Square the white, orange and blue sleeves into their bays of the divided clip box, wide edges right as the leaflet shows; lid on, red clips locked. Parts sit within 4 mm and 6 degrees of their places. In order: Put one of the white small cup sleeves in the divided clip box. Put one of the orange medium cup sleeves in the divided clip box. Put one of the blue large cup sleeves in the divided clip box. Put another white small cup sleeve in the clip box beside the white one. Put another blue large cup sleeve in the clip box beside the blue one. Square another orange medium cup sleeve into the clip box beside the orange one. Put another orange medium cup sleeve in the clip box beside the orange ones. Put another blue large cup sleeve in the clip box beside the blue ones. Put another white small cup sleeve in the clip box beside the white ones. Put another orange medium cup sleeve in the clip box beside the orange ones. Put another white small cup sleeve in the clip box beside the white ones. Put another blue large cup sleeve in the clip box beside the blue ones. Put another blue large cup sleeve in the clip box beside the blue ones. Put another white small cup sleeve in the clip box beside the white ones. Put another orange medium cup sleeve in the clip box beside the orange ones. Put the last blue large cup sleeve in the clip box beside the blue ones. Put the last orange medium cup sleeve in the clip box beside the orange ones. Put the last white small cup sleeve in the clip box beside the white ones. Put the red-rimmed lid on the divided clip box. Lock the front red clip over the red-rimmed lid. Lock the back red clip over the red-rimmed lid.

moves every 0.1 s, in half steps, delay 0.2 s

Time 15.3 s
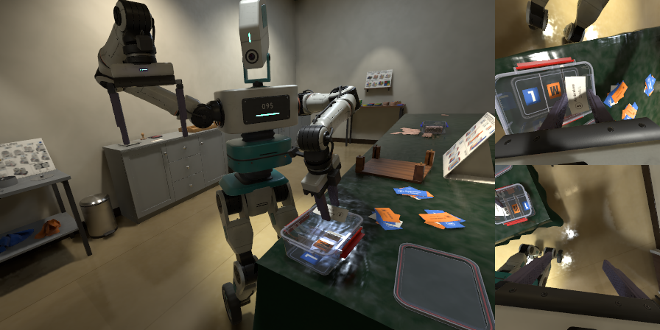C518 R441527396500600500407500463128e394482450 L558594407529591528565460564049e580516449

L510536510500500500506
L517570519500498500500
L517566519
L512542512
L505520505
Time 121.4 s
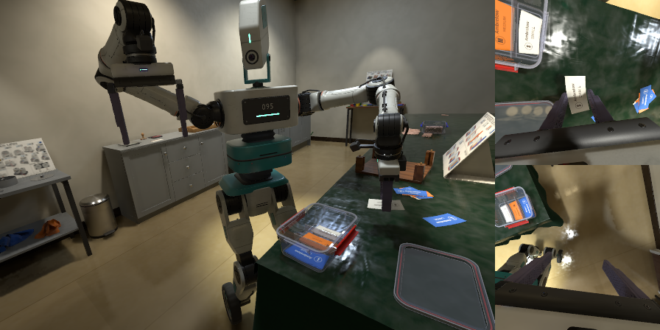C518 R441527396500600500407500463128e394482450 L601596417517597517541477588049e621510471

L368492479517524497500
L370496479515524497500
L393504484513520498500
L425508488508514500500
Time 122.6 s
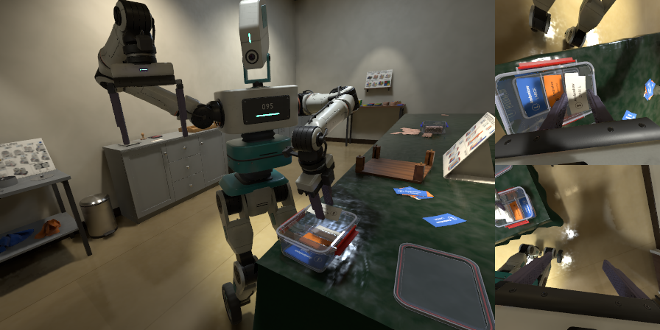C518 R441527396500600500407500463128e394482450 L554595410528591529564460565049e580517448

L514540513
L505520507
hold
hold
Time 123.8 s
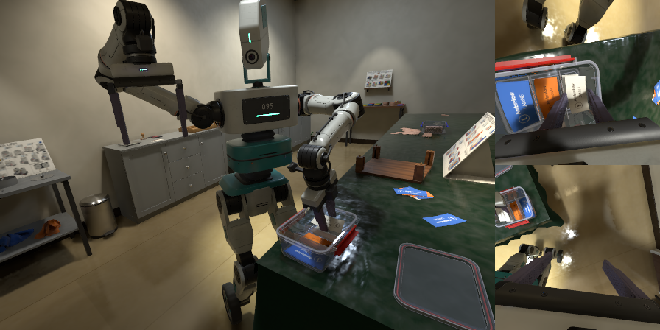C518 R441527396500600500407500463128e394482450 L558607414528591529564459565050e584521449

hold
hold
hold
L495482493
L488462488
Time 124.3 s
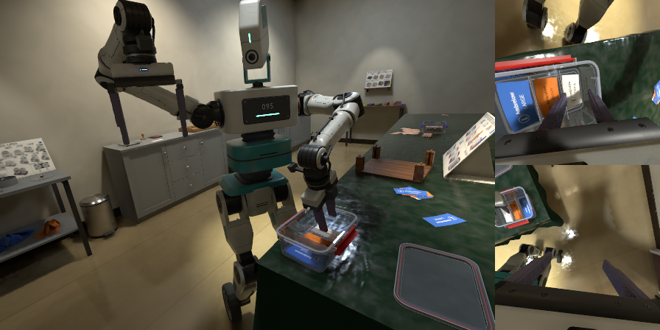C518 R441527396500600500407500463128e394482450 L558607414528591529564459565053e584521449

L481442482
L479430480
L487418485e484456501
L503418496498498500515
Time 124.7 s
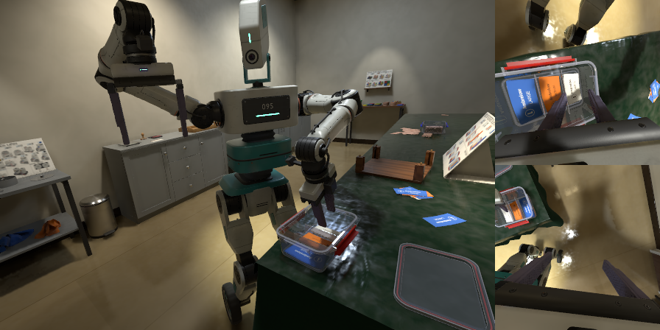C518 R441527396500600500407500463128e394482450 L556600411528591529564459565053e581518449

L546448507494490501500
L589484513488480500500
L619508517484472501500e616482544
L629520516483468503500e615484557
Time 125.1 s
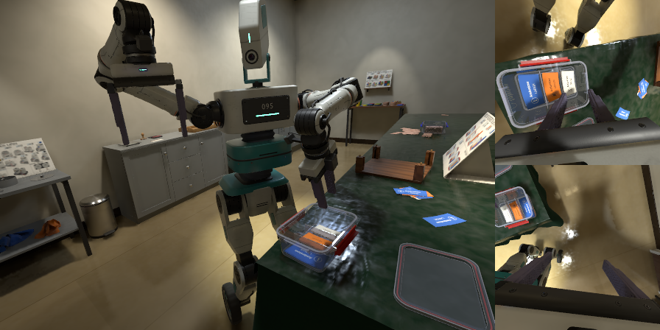C518 R441527396500600500407500463128e394482450 L561584410527593527560462570053e591508452

L631526519483468503500
L631528517483468503500
L631534519485466505500
L631536519485466505500e578516574
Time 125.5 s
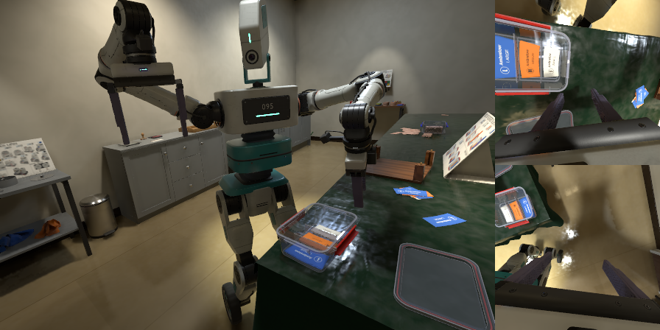C518 R441527396500600500407500463128e394482450 L585588414520596521545472585068e610507462

L631536517485468503500e564516571
L629536516485468505500e554522567
L629540516487466506500e543524561
L629540516487466506500
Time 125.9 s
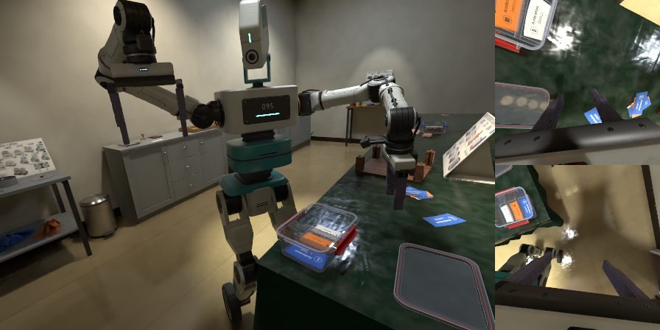C518 R441527396500600500407500463128e394482450 L618596418511599512519486597068e630512482

L627542516486468508500
L623540517488468508500
L599534513491474506500
L570524509493482503500
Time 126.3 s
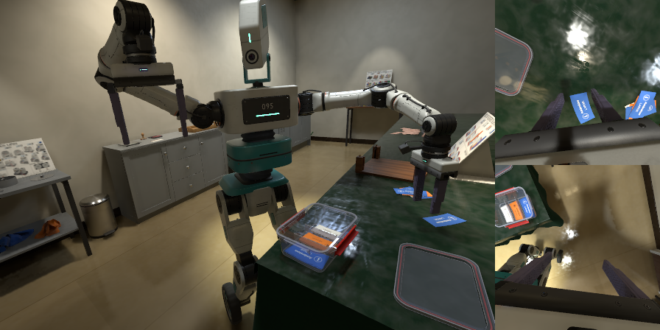C518 R441527396500600500407500463128e394482450 L646605422503600504494496600068e636519492

L536512503496490501500
L512504500498496500500
hold
hold
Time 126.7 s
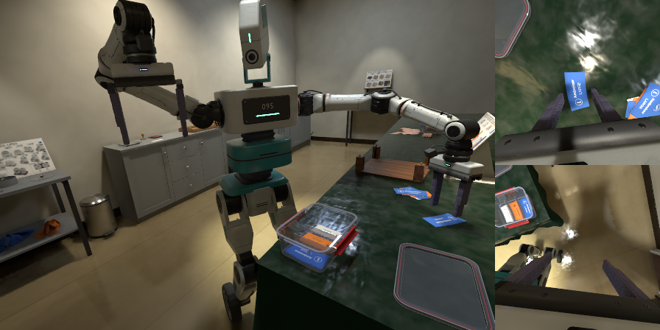C518 R441527396500600500407500463128e394482450 L659610424499600500482499598068e637523493

hold
L500532498e495510493
L502560498500498500500e491524484
L502552500e492522486
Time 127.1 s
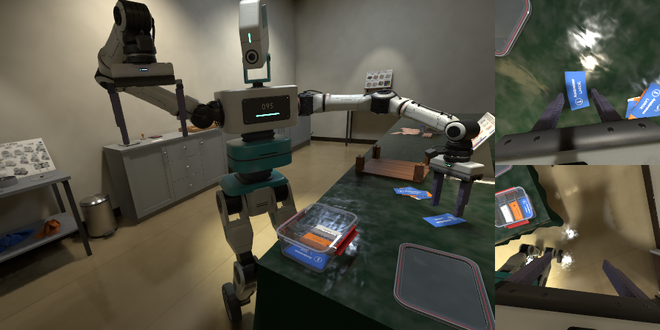C518 R441527396500600500407500463128e394482450 L659610424500600500482500598068e636524492

L500528500
hold
hold
hold
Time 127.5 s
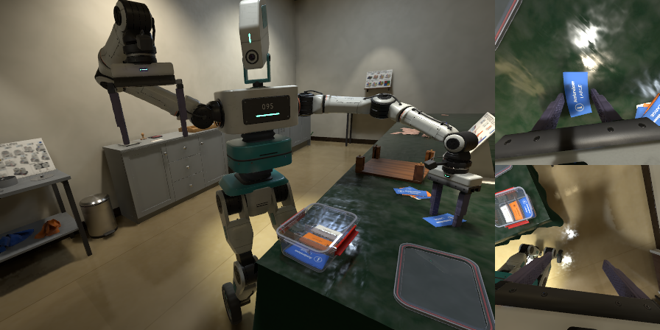C518 R441527396500600500407500463128e394482450 L660619424500600500481500598068e635526490

hold
L500510502500500500493
hold
hold
hold
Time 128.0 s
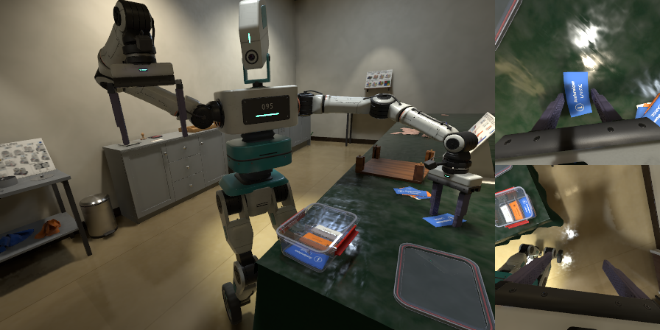C518 R441527396500600500407500463128e394482450 L660619423500600500481500598067e635527490

L500510502500500500495
hold
hold
hold
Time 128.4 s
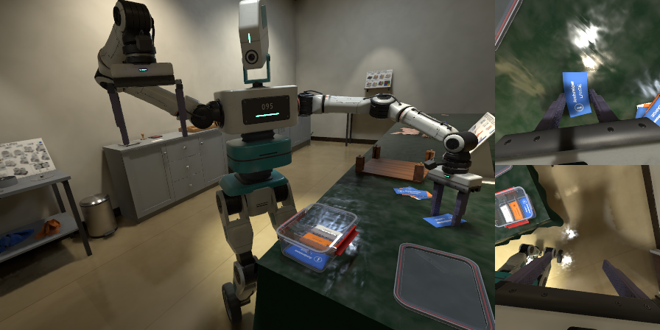C518 R441527396500600500407500463128e394482450 L660619423500600500481500598060e635527490

L500496502500500500490
L494482499500502500500
L460462476498510502500
L420452452495520505500
L397452432493526507500e486474469
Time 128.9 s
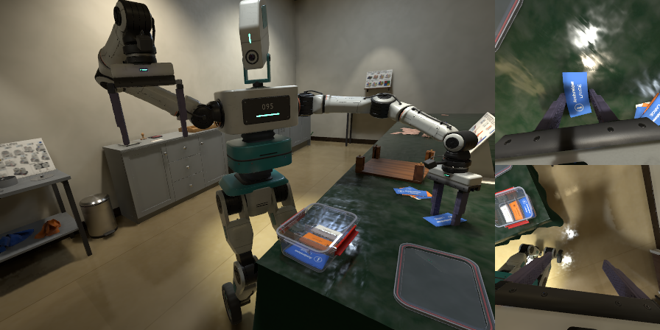C518 R442527396500600500407500463128e394482450 L658616423500600500483500598059e636524491

L389454418493530507500
L386458413491530506500
L382462414491530506500
L379464420491530506500e456488445
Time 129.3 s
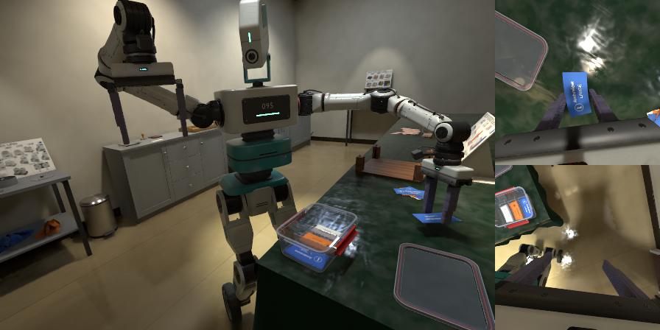C518 R441527396500600500407500463128e394482450 L635606407495600495503505600059e631520481

L373468427489530504500e455486447
L368470436489530504500e456488455
L362474445489530504500e455490459
L359480461487528504500e462496464
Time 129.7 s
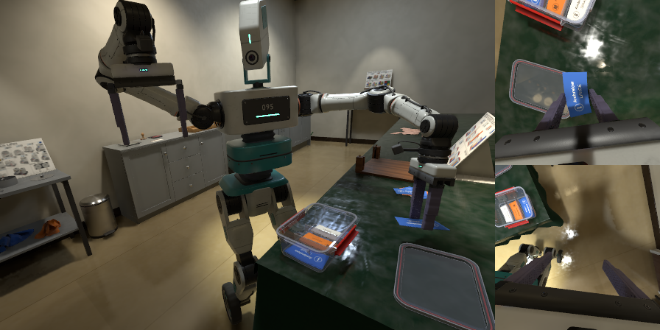C518 R441527395500600500407500463128e394482450 L608598390490599489526513596059e620518469

L353484478487528504500e468496474
L352488498487530504500e473488481
L353492513487530504500
L358498532487528504500
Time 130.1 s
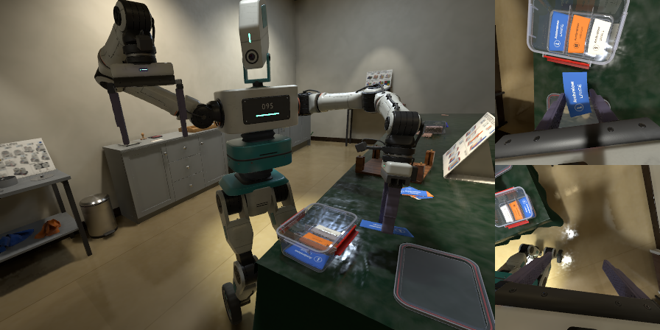C518 R441527396500600500407500463128e394482450 L580594383485598484543521588059e614517464

L365502546487528504500
L392502545489522502500e485490491
L424502536494516501500e485490491
L461502521e494498497
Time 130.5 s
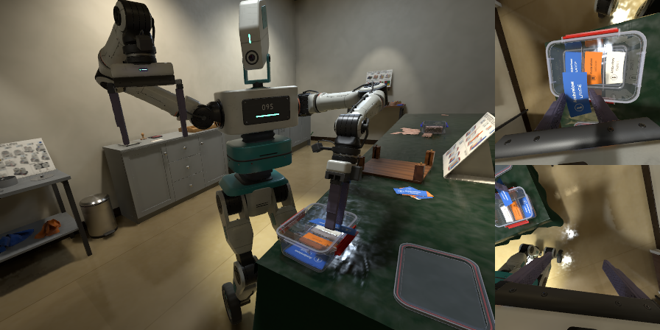C518 R441527396500600500407500463128e394482450 L546594390479595477562531572059e608514460

L488504508500504502500e496500497
Le500498500
hold
hold
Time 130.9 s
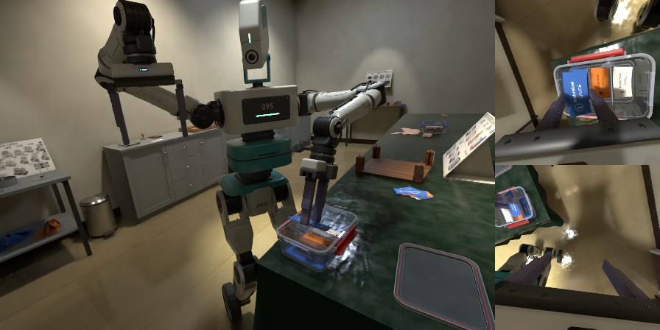C518 R441527396500600500407500463128e394482450 L538594394477595477566533568059e607514459

L492536490500500500507
L483572481
L485570483
L492542490
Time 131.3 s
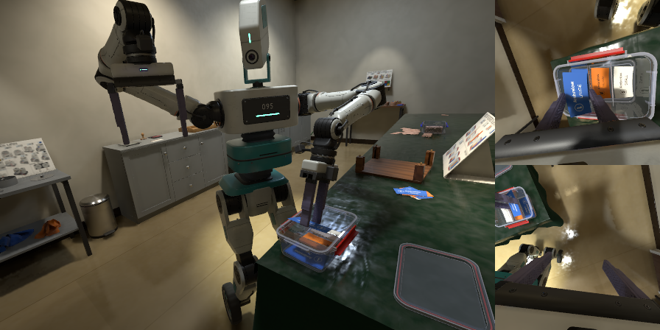C518 R441527396500600500407500463128e394482450 L537600393477595477566532567059e604519457

L494520497
L498506498
hold
hold
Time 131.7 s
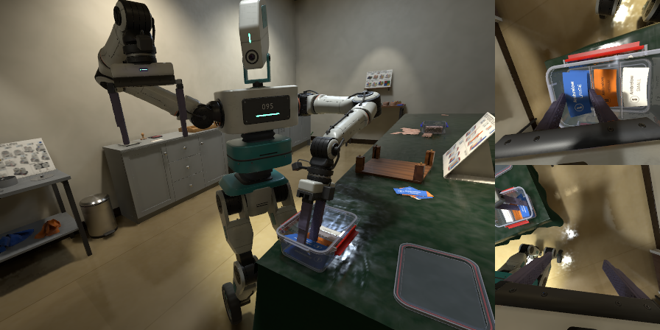C518 R441527396500600500407500463128e394482450 L535608391477595477566533567060e602522456

hold
hold
L500500500500500500510
L500500500500500500503
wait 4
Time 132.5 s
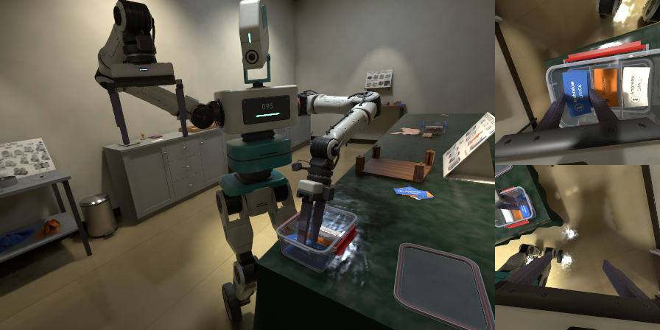C518 R441527396500600500407500463128e394482450 L535608391477594477566533567063e602522456

hold
L505482505
L510460510
L515440515e522456514
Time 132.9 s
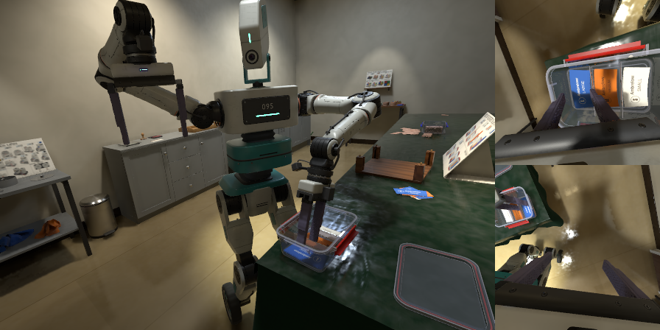C518 R441527396500600500407500463128e394482450 L535607391477595477566533567063e602522456

L523432521500500498506e527452519
L554452537504496499500e548464536
L587480557507494497500
L611500570509492496500
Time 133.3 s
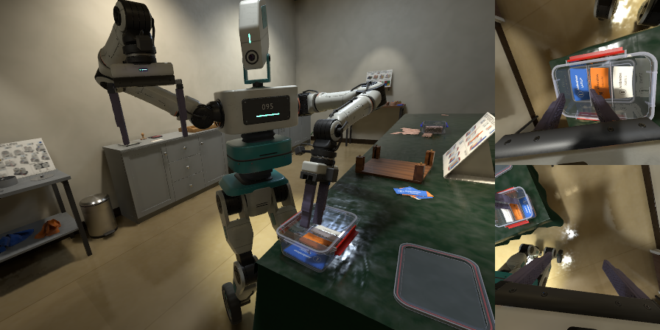C518 R441527396500600500407500463128e394482450 L542594396478595477566532568063e611513462

L622508578509492496500
L625512581511492496500e577498590
L627516581511492494500e568498594
L625518581509490494500e559502599
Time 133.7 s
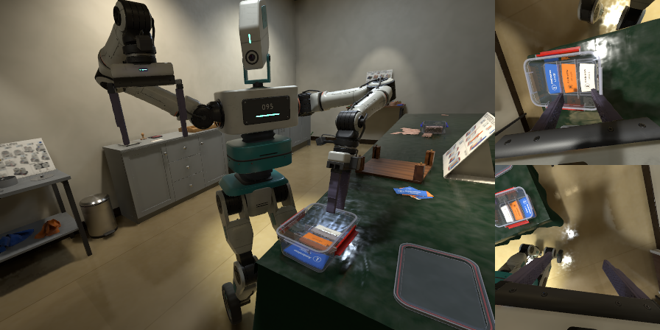C518 R441527396500600500407500463128e394482450 L568594413482597481562526574069e629512480

L625520581509490494500e550510601
L625520581511490494500e541512604
L625522581511492494500e532514602
L625522581509492494500e522512600
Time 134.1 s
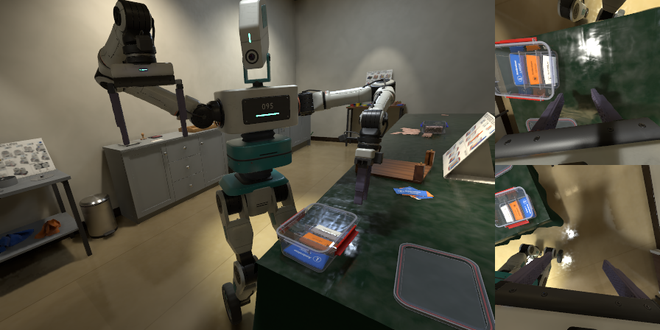C518 R441527396500600500407500463128e394482450 L595598430487598486557519580069e640513503

L625520581509490494500
L625518579509490494500
L627520579509490494500
L625520581508490491500
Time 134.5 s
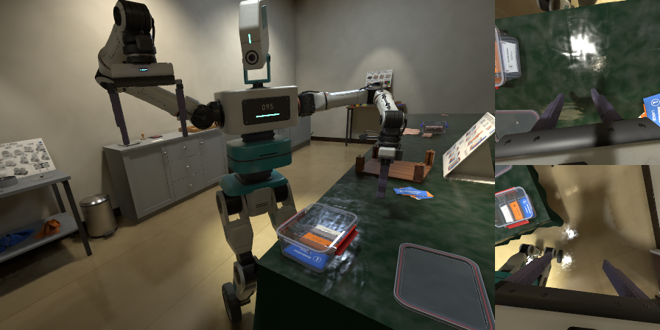C518 R441527396500600500407500463128e394482450 L619602446491599491553513584069e643516520

L625520581508490491500
L625518579507490493500
L622516576507492493500
L598512563507494493500
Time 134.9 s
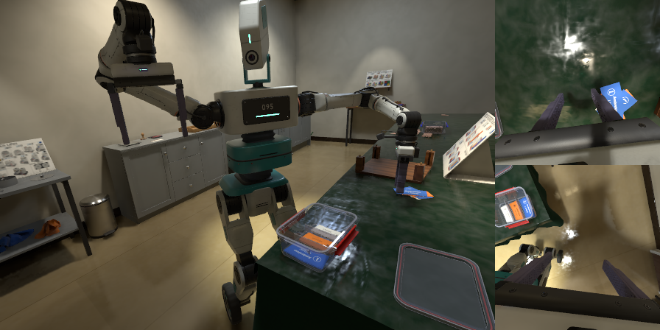C518 R441527396500600500407500463128e394482450 L650607465496600496546505589069e642521540

L571506544505494493500
L539502522
L513500507
L502500500
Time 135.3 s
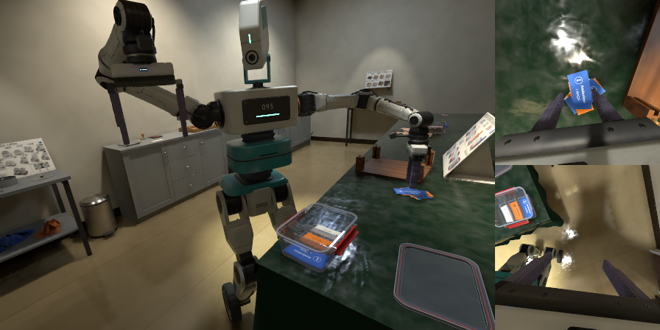C518 R441527396500600500407500463128e394482450 L666608476500600499542501591069e641522544

hold
hold
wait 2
L500532500
L500560500e508498479
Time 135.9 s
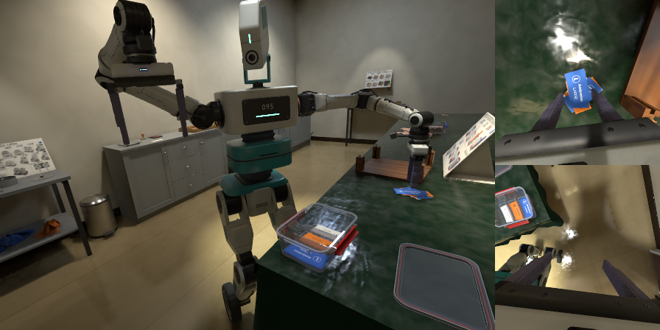C518 R441527396500600500407500463128e394482450 L666608476500600500542500591069e641522544

L500552500e506498481
L500526500500500500500e504500491
L500510502e503502496
Le502500500
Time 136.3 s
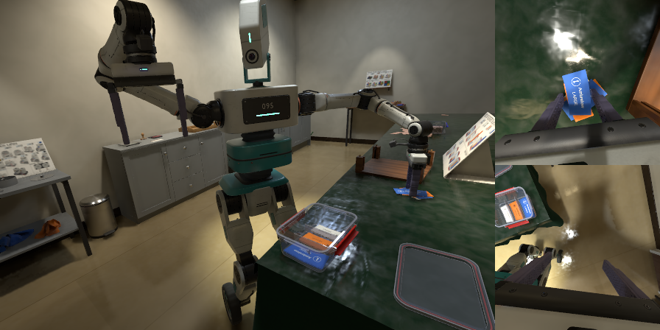C518 R441527396500600500407500463128e394482450 L666618476500600500542500591069e642522541

hold
hold
L502504500500500500492
hold
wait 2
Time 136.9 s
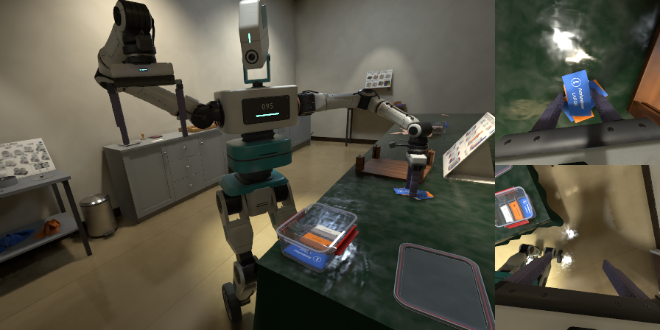C518 R441527396500600500407500463128e394482450 L666618476500600500542500591069e642522541

hold
L502504502500500500496
hold
L500504502500500500496
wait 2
